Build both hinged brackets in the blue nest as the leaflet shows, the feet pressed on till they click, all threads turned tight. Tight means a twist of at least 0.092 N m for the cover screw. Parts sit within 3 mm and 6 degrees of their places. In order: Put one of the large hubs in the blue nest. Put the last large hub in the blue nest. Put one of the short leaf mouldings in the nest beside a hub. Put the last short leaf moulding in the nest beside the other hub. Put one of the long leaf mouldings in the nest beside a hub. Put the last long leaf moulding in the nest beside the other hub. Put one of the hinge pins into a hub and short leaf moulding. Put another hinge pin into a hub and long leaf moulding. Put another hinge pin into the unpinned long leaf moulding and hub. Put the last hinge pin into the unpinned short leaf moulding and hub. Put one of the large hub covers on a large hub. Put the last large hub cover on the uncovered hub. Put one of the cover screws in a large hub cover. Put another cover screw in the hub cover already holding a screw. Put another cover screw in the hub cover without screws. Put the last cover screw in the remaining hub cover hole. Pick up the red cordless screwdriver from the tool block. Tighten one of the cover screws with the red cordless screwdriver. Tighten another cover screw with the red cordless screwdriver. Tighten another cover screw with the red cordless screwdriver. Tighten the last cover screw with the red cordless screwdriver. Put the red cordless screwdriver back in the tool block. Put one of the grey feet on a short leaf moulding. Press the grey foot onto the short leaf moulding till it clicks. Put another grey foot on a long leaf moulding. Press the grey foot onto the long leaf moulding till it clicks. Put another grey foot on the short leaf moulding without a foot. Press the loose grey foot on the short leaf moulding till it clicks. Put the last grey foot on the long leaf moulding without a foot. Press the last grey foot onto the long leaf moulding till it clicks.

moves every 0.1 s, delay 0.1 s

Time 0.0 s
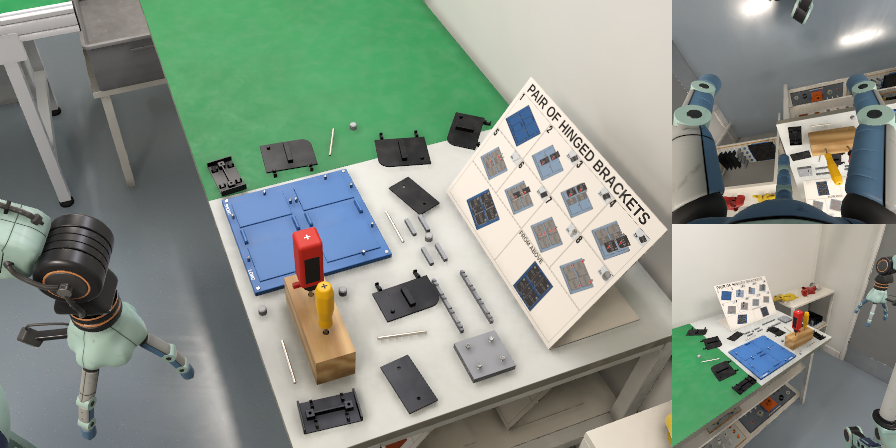C549 R429722372500600500539500592142t500418647i571541647m429541647e345633373

hold
R500498500
R500492500e500492500
R500484500e500484500
R501478500e500479501
R501474500500500500500e499479500
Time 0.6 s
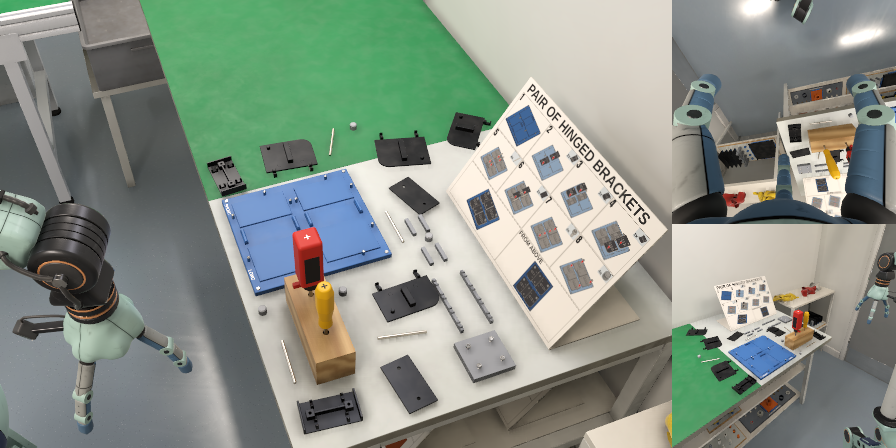C549 R429715372500600500539500592142t500418647i571541647m429541647e345627374

R501474500e498479500
R500477500e499479500
R500479499e500478500
R501480499500500500500e501478501
R501480500e501477501
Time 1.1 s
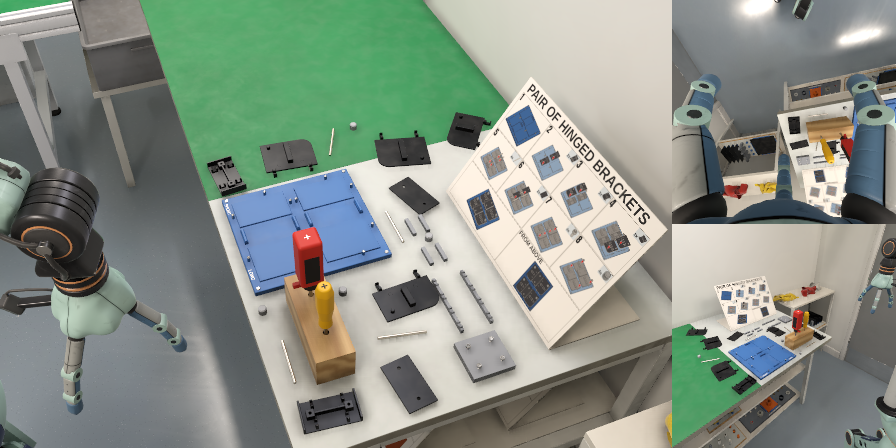C549 R429702372501600500539500592142t500418647i571541647m429541647e344616374

R500481500e501477501
R500480500e501476501
R500484500e502476501
R499490500e503479501
R499498500
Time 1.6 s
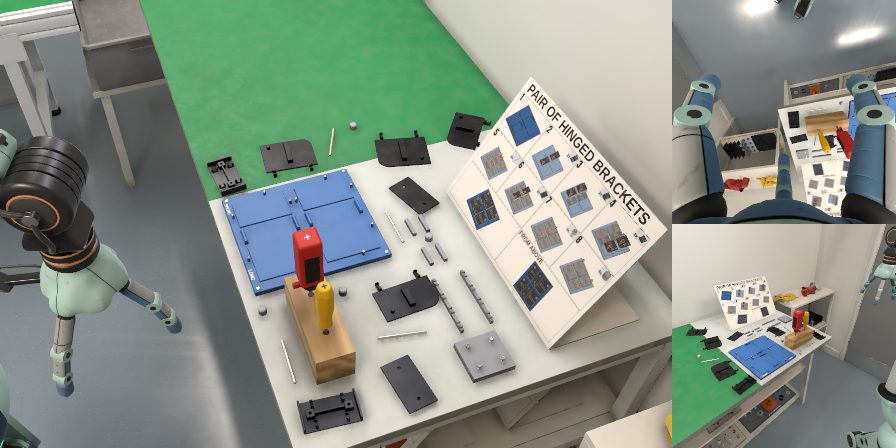C549 R429694372501600500539500592142t500418647i571541647m429541647e345606374

R499502501
hold
R498497501500500500500
hold
Rt500507500i494497500m506497500
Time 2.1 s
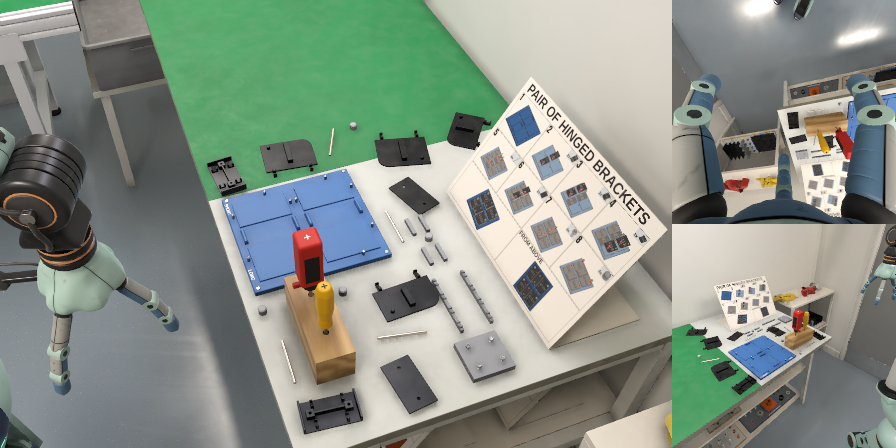C549 R428694372500600500539500592142t500418647i571541647m429541647e346603374

R501501500t500512500i490494500m510494500
R499502501t500511500i490494500m510494500
Rt500509499i491495499m509495499
Rt500506500i491495500m509495500
Rt500505500i490495500m510495500
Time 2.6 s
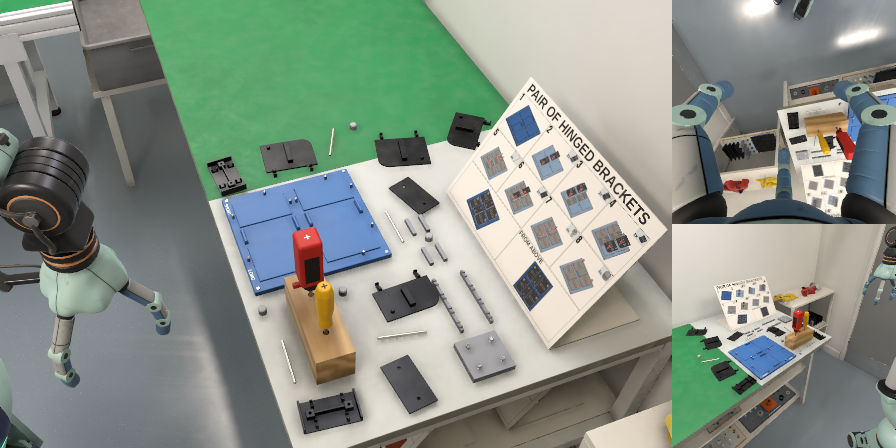C549 R429695372500600500539500592115t500433647i556533647m444533647e346603374

Rt500505500i490494500m510494500
Rt500507500i490494500m510494500
Rt500508500i490494500m510494500 B500501501
Rt500508500i490494500m510494500 B502504506
Rt500508500i490494500m510494500 B504508513
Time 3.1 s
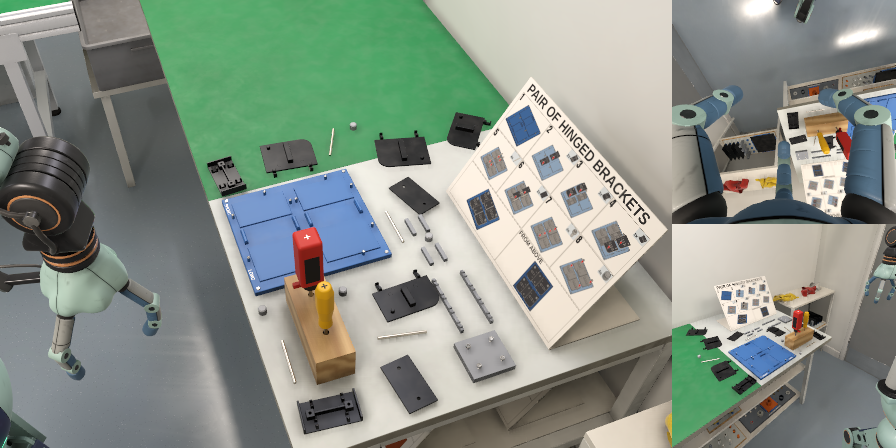C549 R429695373500600500539500592086t500444647i542524647m458524647e346603375

Rt500508500i490494500m510494500 B506513519
Rt500509500i489494500m511494500 B507517525
Rt500511500i489494500m511494500 B509521531
Rt500512500i489494500m511494500 B510525537
Rt500512500i489494500m511494500 B512528542
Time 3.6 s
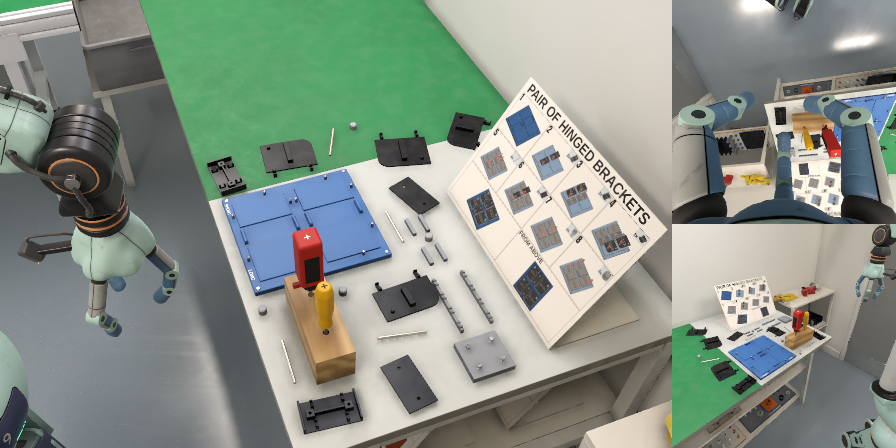C549 R436695390500600500529500596052t500459647i526515647m474515647e354603383

Rt500512500i489493500m511493500 B513531546
Rt500513500i490494500m510494500 B513534550
Rt500513500i495497500m505497500 B514536553
R500500501t500513499i496498499m504498499 B515537555
Rt500502499i496498498m504498498 B515538557
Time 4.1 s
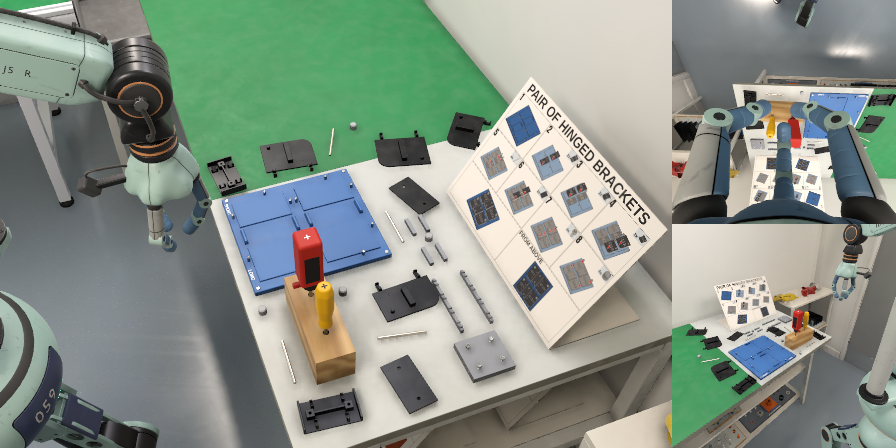C549 R445695418500600500513500599023t500477647i515509647m485509647e364603396

Rt500503498i492495496m508495496 B515538557
Rt500501500i499499500m501499500 B515538557
Rt500505499i497498499m503498499 B515538557
Rt500505499i498499499m502499499 B515538555
Rt500502501i503502501m497502501 B514536552
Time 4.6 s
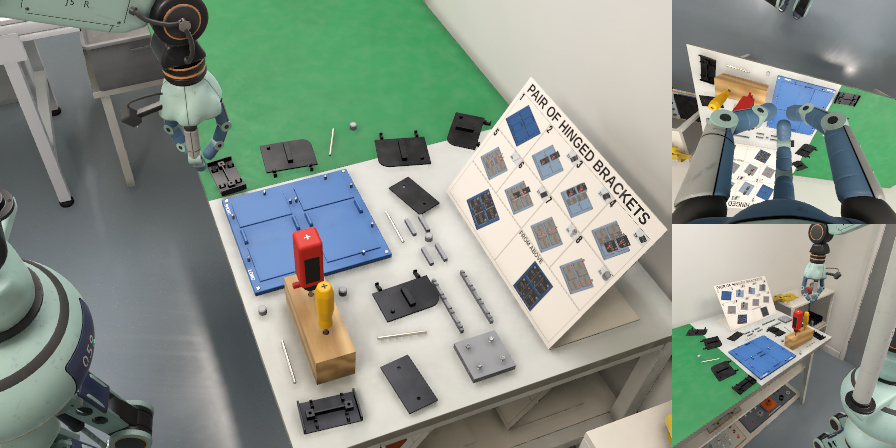C549 R448695460500600500489500599009t500483645i509505645m491505645e375603421

Rt500499500i501500500m499500500 B513533549
Rt500501500i498499499m502499499 B513531546
Rt500500501i500500501m500500501 B512528542
Rt500504499i497498499m503498499 B510525537
B509521532
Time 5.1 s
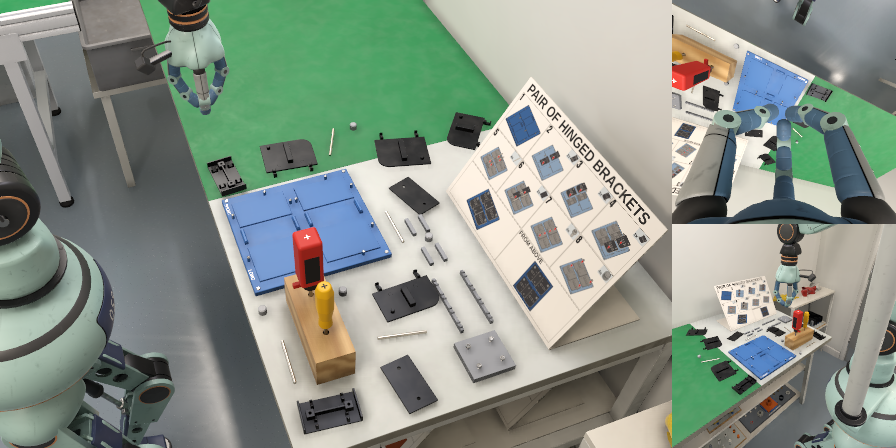C549 R445695488500600500474500596009t500484646i510505645m490505645e379603436

Rt500500501i504502501m496502501 B507517526
Ri505503502m495503502 B505513520
B504509513
B503504507
hold
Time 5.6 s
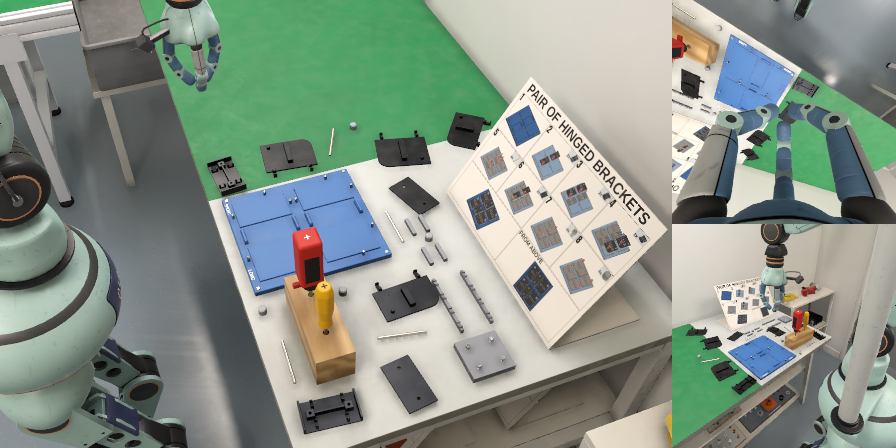C549 R442695501500600500466500594014t500485647i513507646m487507646e380603446

hold
hold
hold
hold
hold
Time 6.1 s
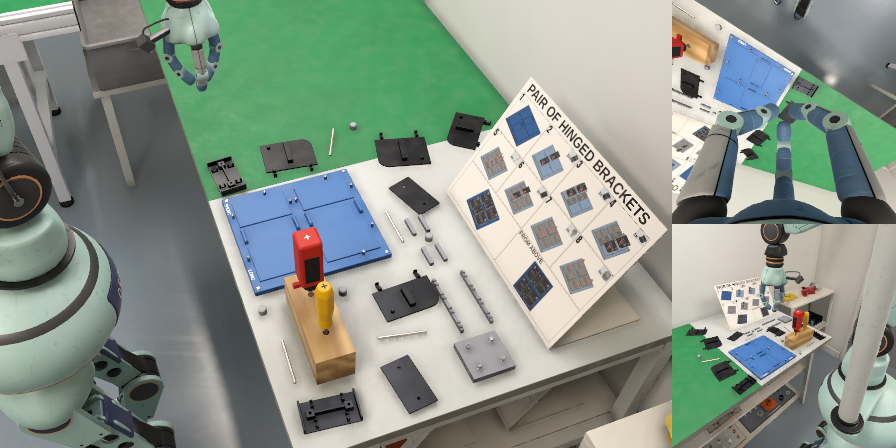C549 R442695501500600500466500594014t500485647i513507646m487507646e380603446

hold
R500507503500495500500
R499516508500489500500
R499526514500482500500
R499535518500475500500
R499545523500468500500
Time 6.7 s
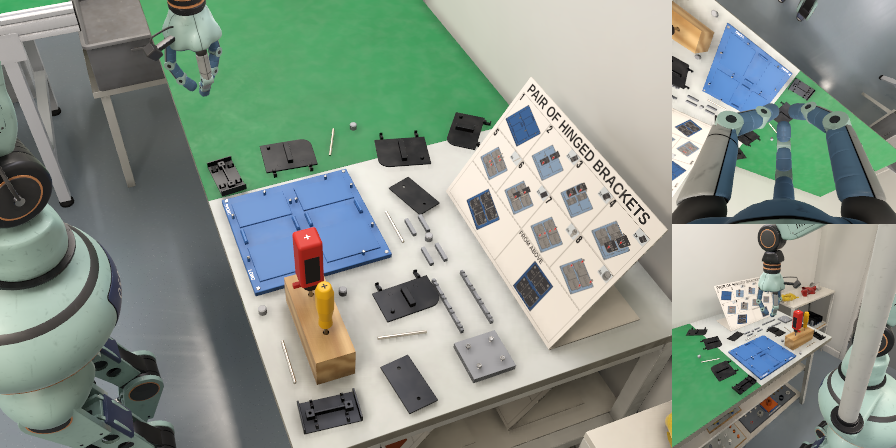C549 R442701504500600500452500588015t500485647i513507646m487507646e384604449

R499552526500463500500
R499555528501461500500
R498555528501461500500
R498552527501461500500
R498551526501461500500
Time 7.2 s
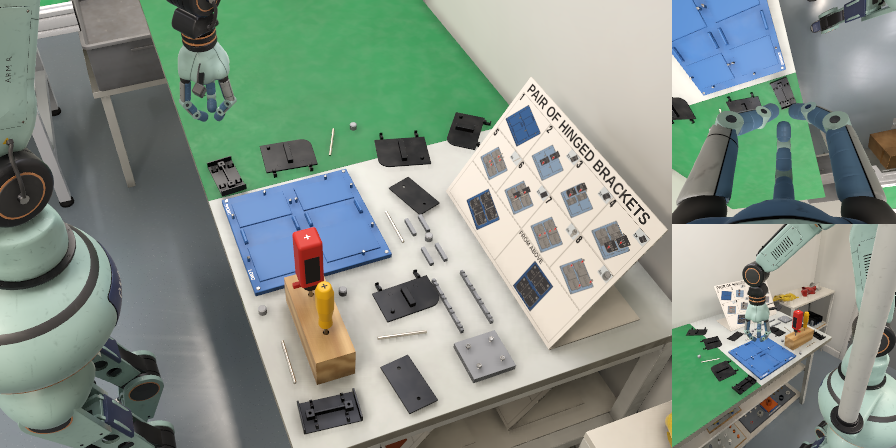C549 R441731519499600499405500532015t500485647i513507646m487507646e402612471

R499545523501462499500
R499540520501462499500
R499537518501466500500
R499535516501474500500
R499535514501485500500
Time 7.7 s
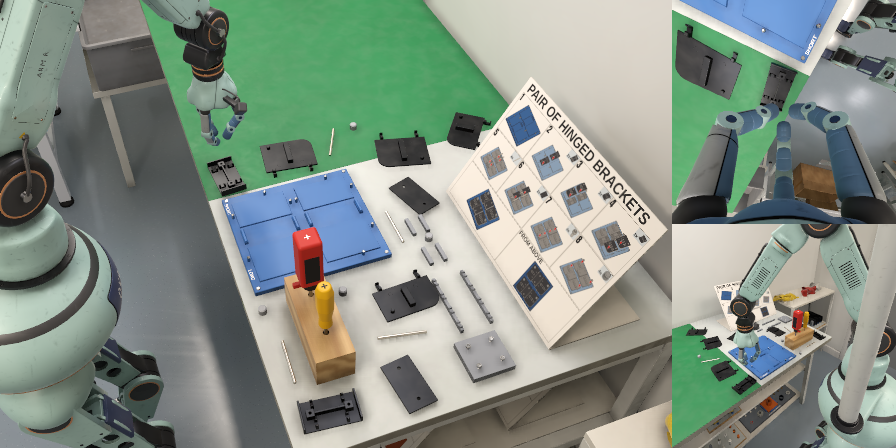C549 R440754531500600499406499466015t500485647i513507646m487507646e411624488

R500533512
R500526507
R500518503
R500508501
hold
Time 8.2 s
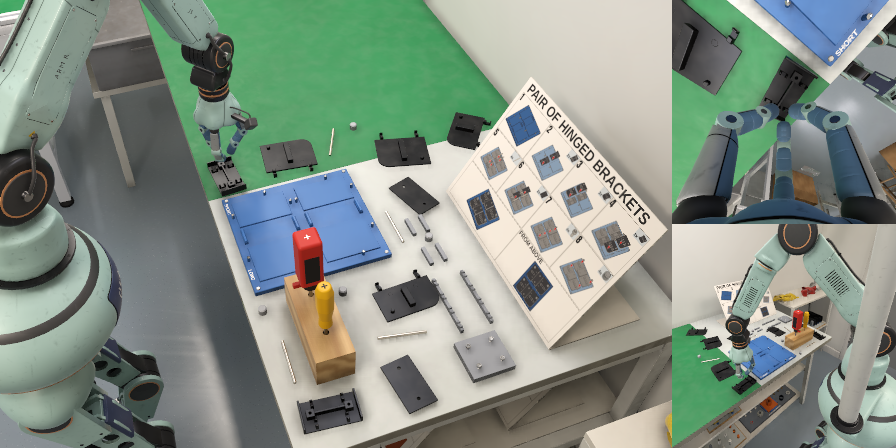C549 R440768535500600499409499458015t500485647i513507646m487507646e415631496

R500500500
hold
hold
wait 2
R499507499
R499514498
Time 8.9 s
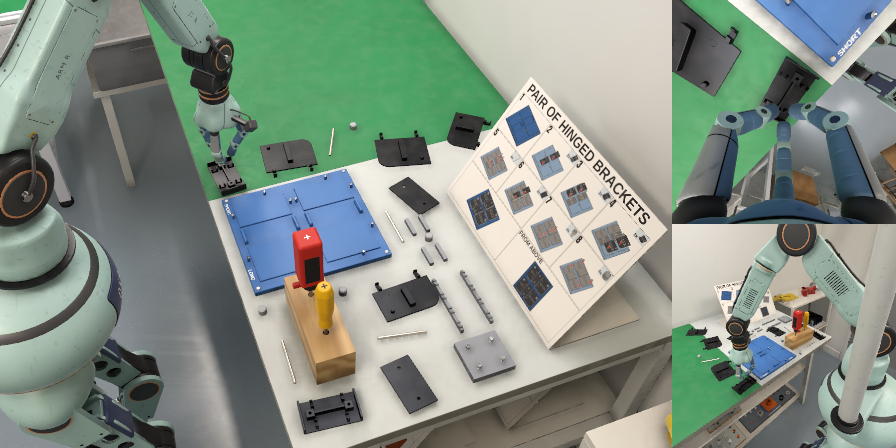C549 R440769535500600500409500458015t500485647i513507646m487507646e416632496

R499520498500500499500
R498522498
R498520498
R499515499
R500511500
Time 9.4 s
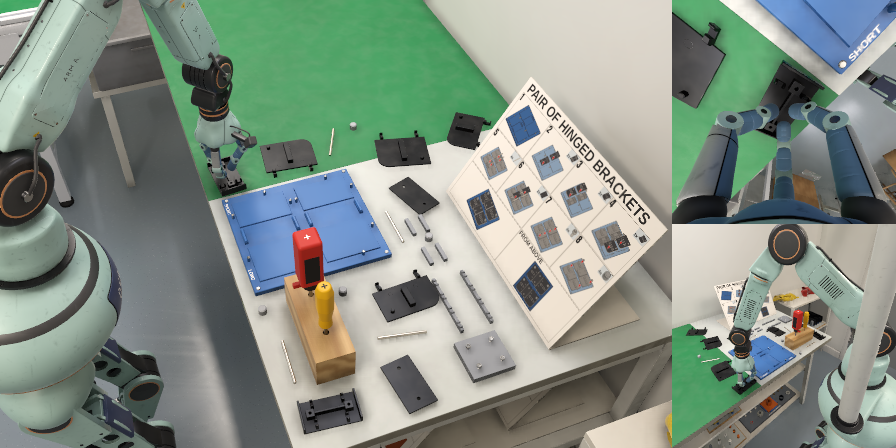C549 R439780534500600500409500458015t500485647i513507646m487507646e419639501

R500509500
hold
hold
hold
Rt500506500i496498500m504498500
hold
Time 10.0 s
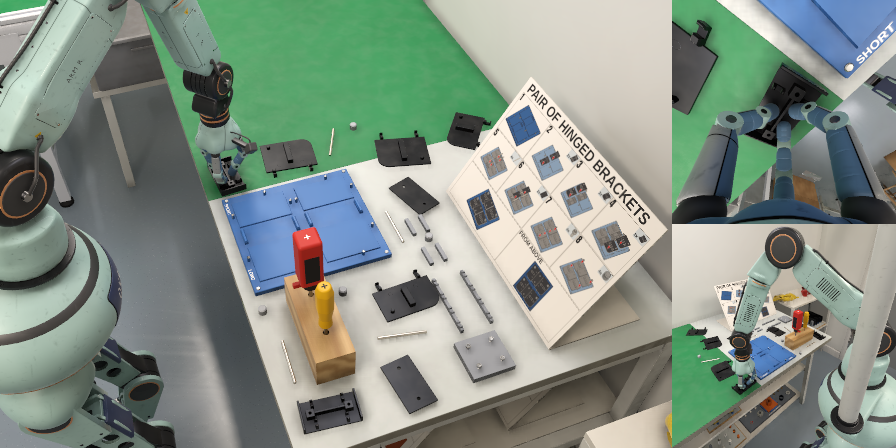C549 R439782534501600500409500458014t500485647i513507646m487508646e420640502

Rt500506500i496498500m504498500
Rt500502500i495497500m505497500
Rt500500499m500499500
R500501500i495496499
Rt500504498i498498498m503498498
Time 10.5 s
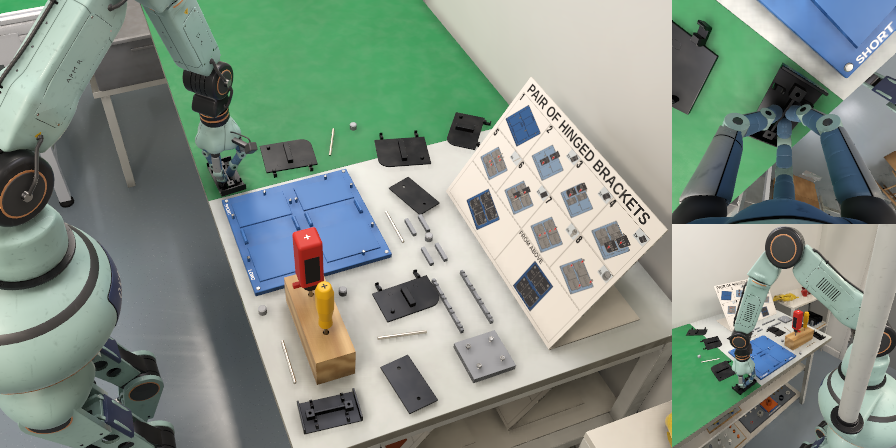C549 R439782534501600500409500458005t500488647i507505647m490506647e420640502

Rt500508497i494496496m508495496
Ri494496496
Ri494495496
hold
Rm505496497
hold
R500499500
R500494500
R500487500
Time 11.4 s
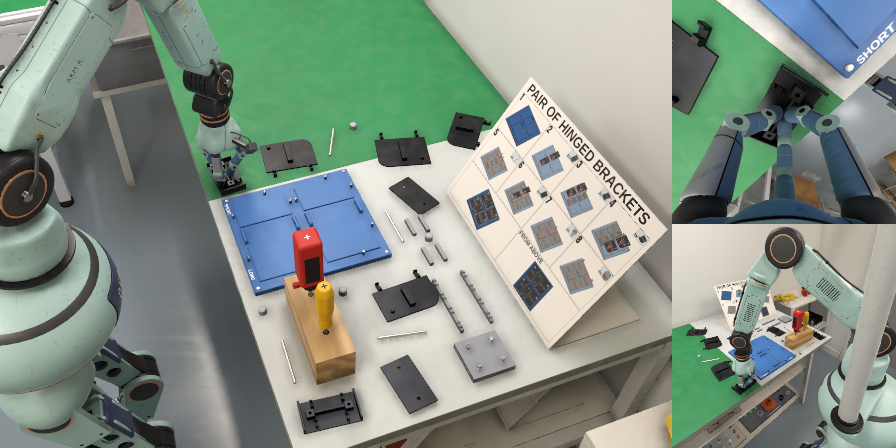C549 R439782534501600500409500458002t500490647i506505646m493505646e419639502

R500481500
R502476499
R512473494
R523475489500503500500
R527484487500516500500
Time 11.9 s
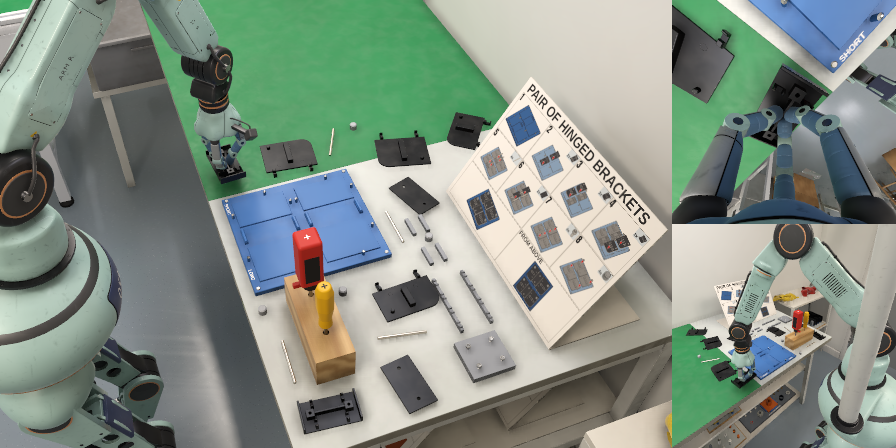C549 R441771533501600500409501458002t500490647i506505646m493505646e417633496

R526493487500530500500
R530498486500536500500
R537499482500538500500
R543500479500538500500
R546500478500537500500
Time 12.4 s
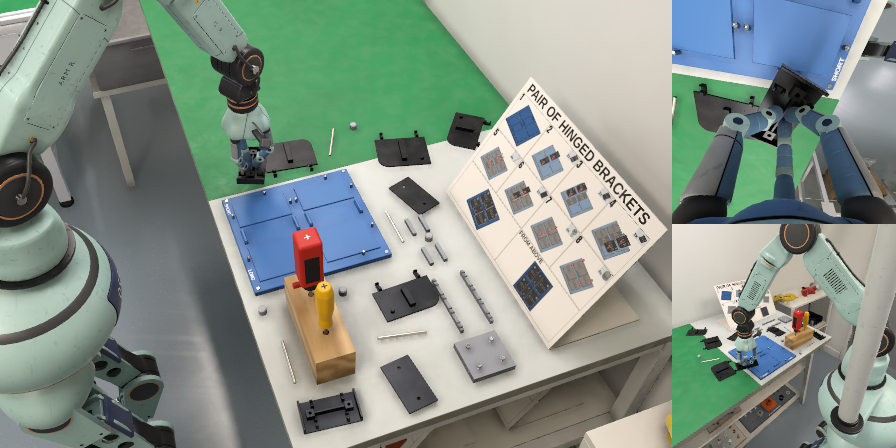C549 R460767524500600500401500515002t500490647i506505646m493505646e426633487

R545500478500537500500
R543500479500537500500
R540500481499537500500
R535501483499537500500
R530502486500535499500
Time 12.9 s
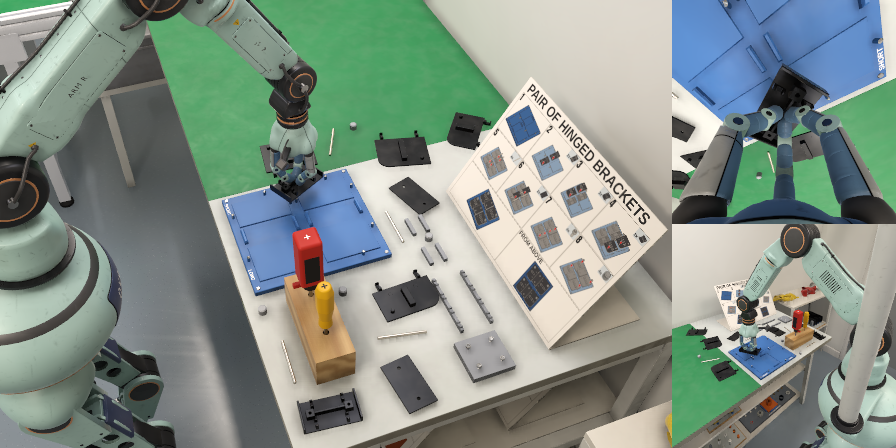C549 R481767513499600500429499571002t500490647i506505646m493505646e435637482

R528503487500530499500
R528506487500519500500
R526510487
R517512492
R506512497
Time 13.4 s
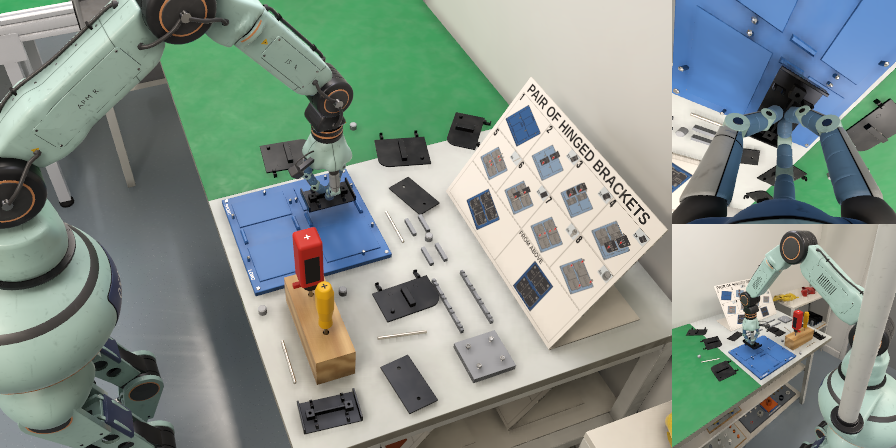C549 R498770505499600500466499594002t500490647i506505646m493505646e444646478

R500507500
R499502500500500499500
hold
hold
hold
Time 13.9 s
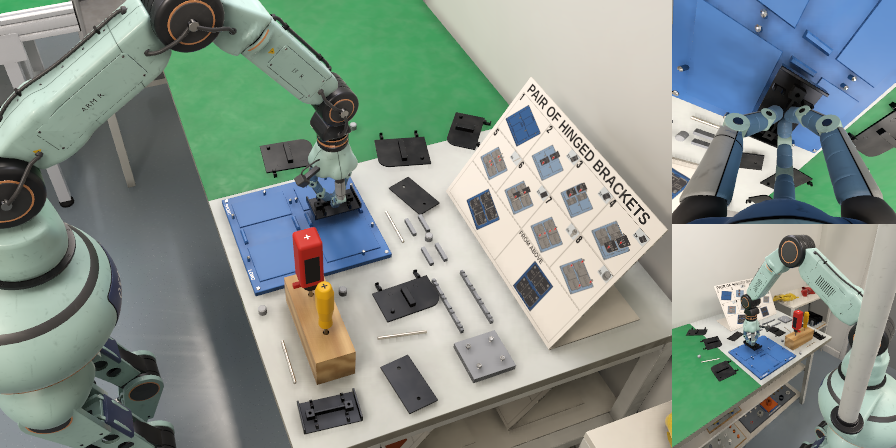C549 R498773505500600500466500594002t500490647i506505646m493505646e444647478

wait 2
R500506499498500499500
R500512499496500498500
R500512499497500498500
R500509500
R499507500
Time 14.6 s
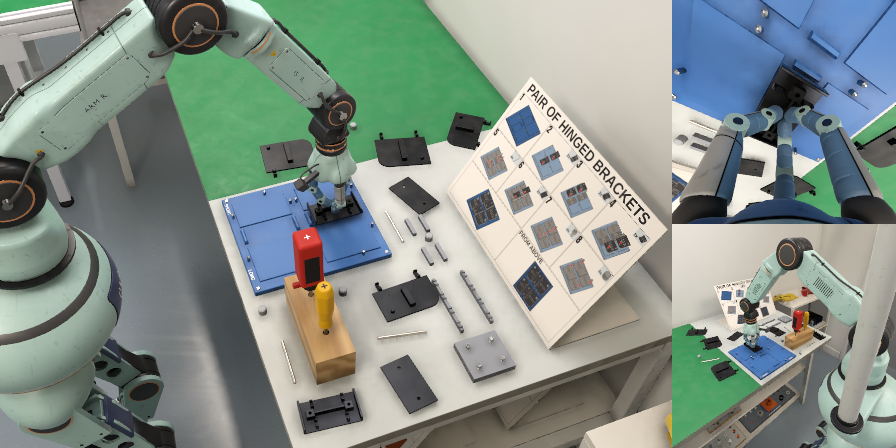C549 R498777504502600497466504594002t500490647i506505646m493505646e445649480

R500507500
hold
R500502500
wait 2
Rt500503499i497498499m503498499
Rt500499500i500500501m501500500
Rt500498500i502501500m498501500
Rt500496500i504502500m496502500
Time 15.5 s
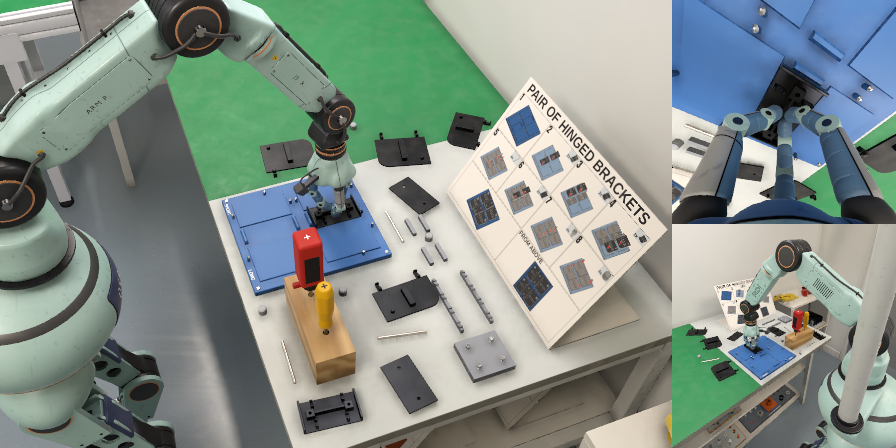C549 R498779504502600497466504594004t500488647i507505647m493506647e446650480

Rt500495499i506503499m495502499
Ri507503500m495502500
hold
Rt500501500i503500501
Rt500501500
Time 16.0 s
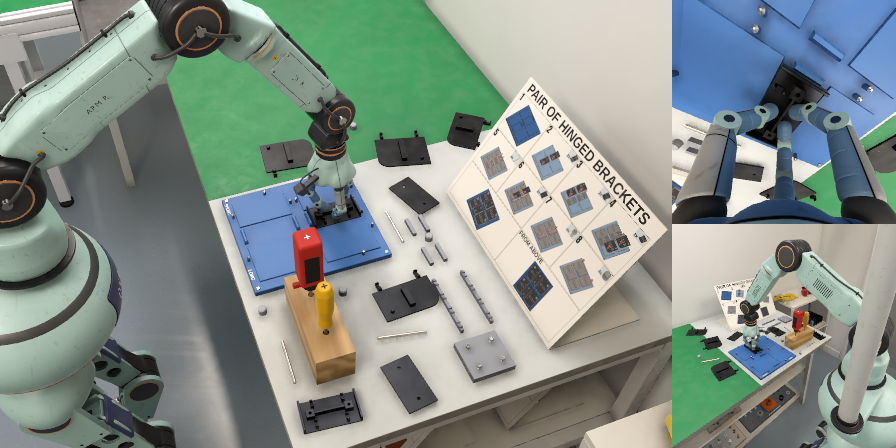C549 R498779504502600497466504594015t500484647i513508646m488508646e446650480

Rm499500501
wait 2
R500493500
R500485500
R500476500
R500471500i499500500
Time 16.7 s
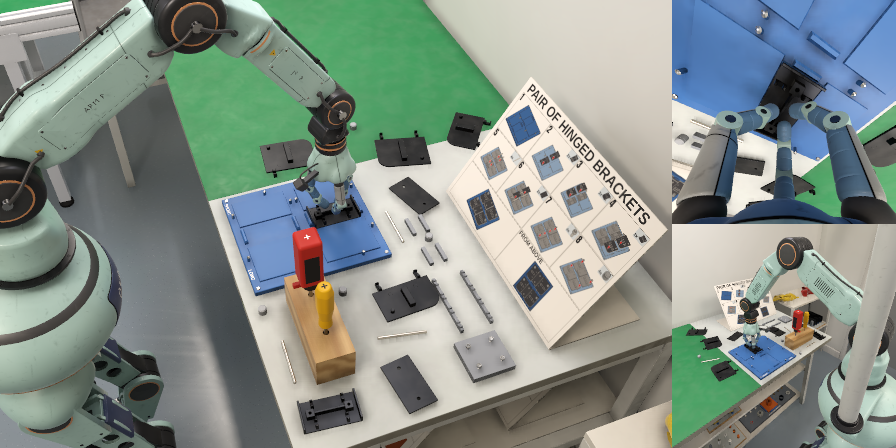C549 R498774504502600497466504594015t500485647i514508647m487508647e444647479

R500462500
R500455500
R500451499
R500451499
R501451498
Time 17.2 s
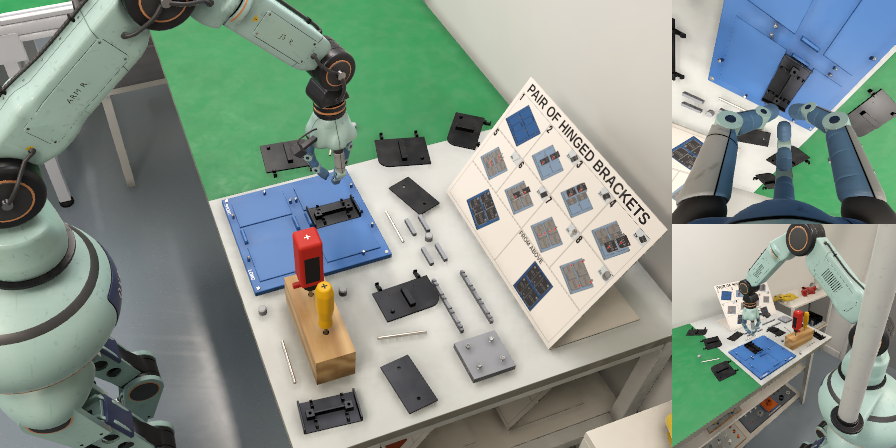C549 R498752504503600497466504594014t500485647i513508647m487508647e437636476

R502451495
R508456484500501501500
R515463470
R522478454500502501500
R525492443500502500500
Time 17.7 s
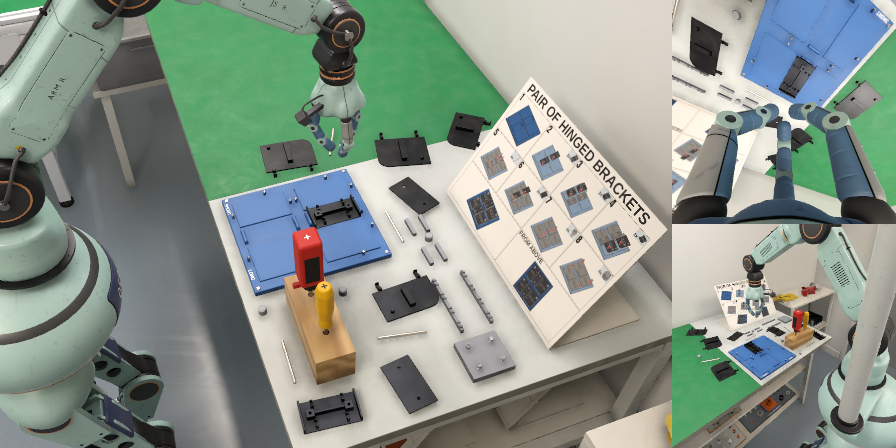C549 R503729495502600497467503594014t500485647i513508647m487508647e430626468

R522499435500502500500
R516500433501502500500
R510500433
R505500432500501500500
R502500432500502501500
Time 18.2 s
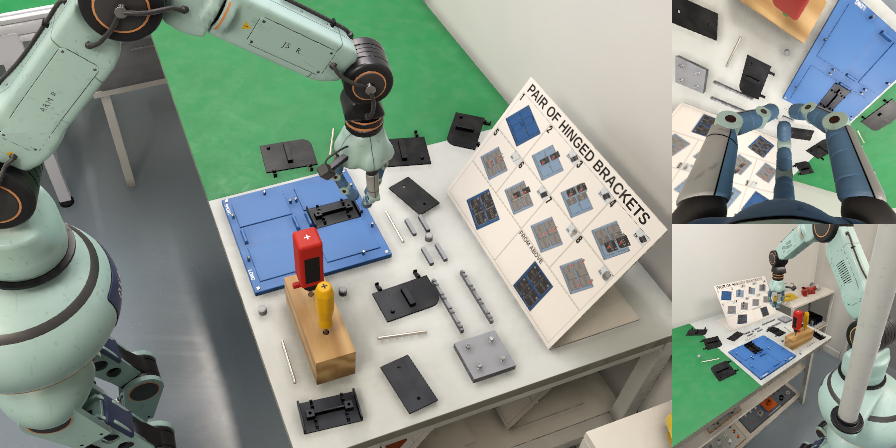C549 R511728460502600499470502595014t500485647i513508647m487508647e433625454

R499500431
R496500432499502500500
R492500433499502500500
R486500434500502500500
R480502436
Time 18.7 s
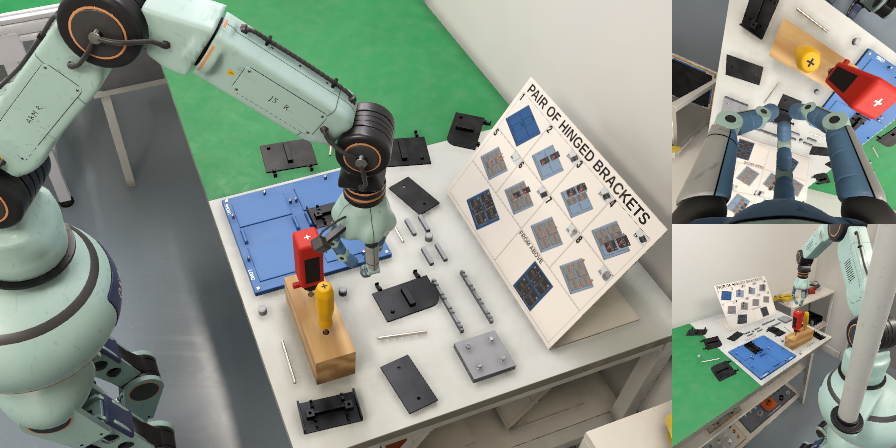C549 R508728419501600500473500596014t500485647i513508647m487508647e432624436

R477507441500501501500
R477515449500502501500
R482527464
R488537477
R494543489
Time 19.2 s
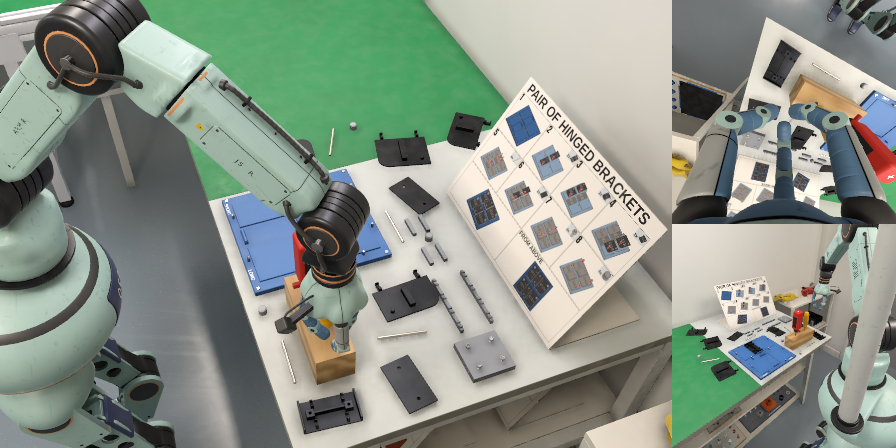C549 R498737396500600501475499597014t500485647i513508647m487508647e431625426

R498545495
R499546498
R500544500
R500542501
R500538500
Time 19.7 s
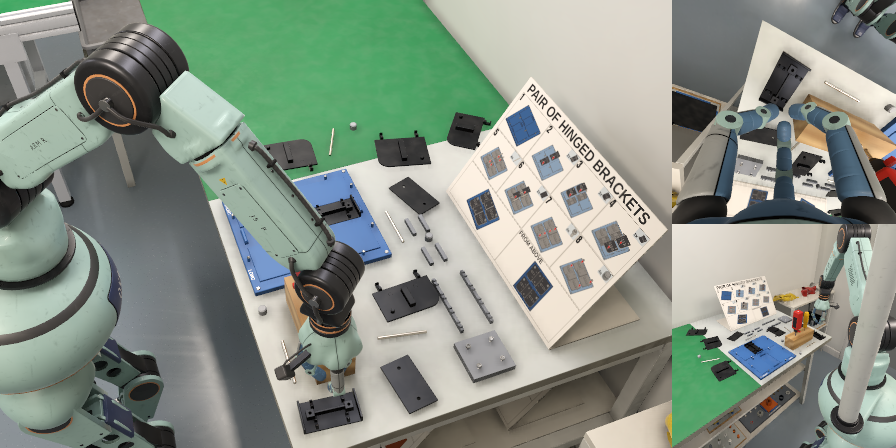C549 R497761394499600500475500597014t500485647i513508647m487508647e440635420

R500529500
R500518500
R500509500
hold
hold
